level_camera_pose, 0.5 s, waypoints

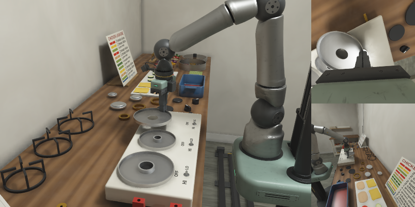R 32 407 948, 0 100 0, 52 0 86, 1. Base. Camera 518, 0 38 93, 100 -1 0
R508602487500600500552500586001 B500500500

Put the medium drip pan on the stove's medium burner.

R518604498500600500552500586000
